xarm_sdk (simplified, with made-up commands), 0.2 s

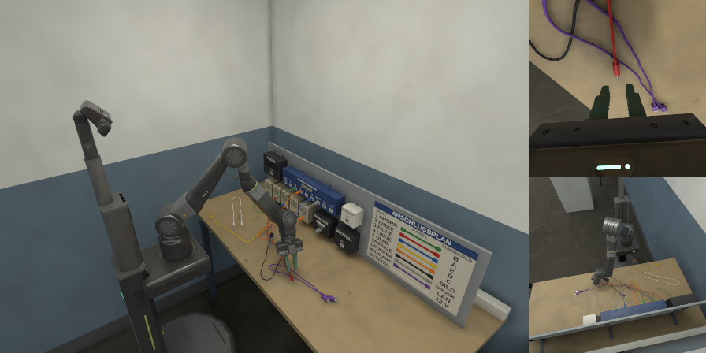R 434 -392 68, -13 -34 -93, 94 -34 0, 24. Base. Camera -244 -1195 1053, 50 74 -45, 82 -57 -3
arm.set_servo_cartesian([433.7, -392.1, 67.8, 180.0, 21.5, 69.9])
arm.set_gripper_position(187)
base.move(0.0, 0.0, 0.0)

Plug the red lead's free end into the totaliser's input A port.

arm.set_servo_cartesian([434.9, -392.1, 67.8, 179.9, 21.7, 70.1])
